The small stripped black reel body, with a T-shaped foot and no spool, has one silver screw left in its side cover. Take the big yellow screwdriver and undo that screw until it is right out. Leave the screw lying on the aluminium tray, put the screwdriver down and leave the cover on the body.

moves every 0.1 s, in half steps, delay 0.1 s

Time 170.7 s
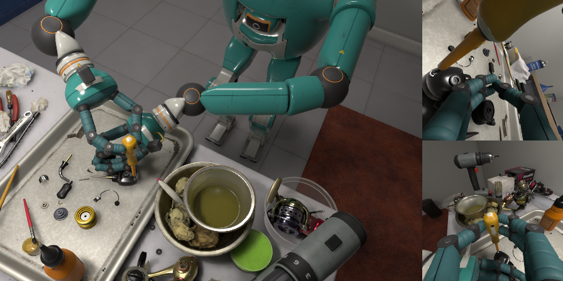C554 R472618333561541432424507436017t500482645i512515645m488516646e458583443 L455649340421536450446420526000t500507645i512499645m488499646e574620378

R499496498500502500500
R499494498500516500500
R500494500500530500500t500518492i500485494m500488495
R501496502500536500500t500517493i500486494m500488496
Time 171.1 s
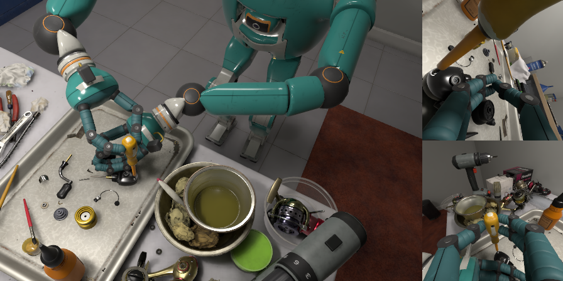C554 R472618333558541429421508440017t500482645i512515646m488516646e458580445 L455649340421536450446420526000t500507645i512499645m488498646e574620378

R499500503500538500500t500516494i500487495m500489497
R501500502500538500500 L501510497
R501500502501538502500m500489496
R502502499501538502500
